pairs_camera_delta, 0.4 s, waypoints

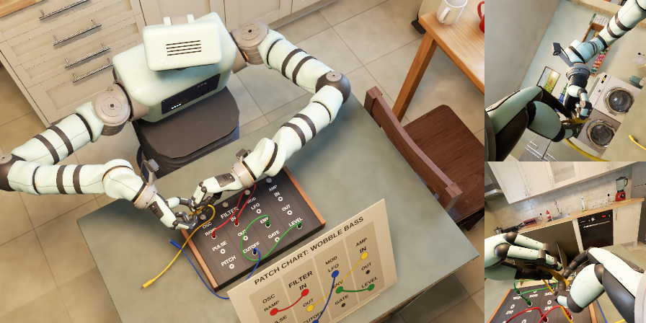R -109 126 1279, 84 2 55, 22 90 -38, 1, tips 15 28 91, 16 45 92, 5 38 53. L -99 111 1258, -46 78 43, 75 8 66, 8, tips 13 -25 105, 13 -53 105, 6 -36 62. Base. Camera 1414, -2 -45 -89

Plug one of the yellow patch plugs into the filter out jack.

R: position x=+0 y=+0 z=+0 rotation rx=-0.1 ry=-0.1 rz=+0.1 grip=-1 thumb thumb_x=+1 thumb_y=+7 thumb_z=-3 index index_x=+1 index_y=-5 index_z=-3 middle middle_x=+0 middle_y=+0 middle_z=+0 | L: grip=+1 thumb thumb_x=+0 thumb_y=+0 thumb_z=+0 index index_x=+0 index_y=+0 index_z=+0 | base forward=+0 left=+0 turn_left=+0.0
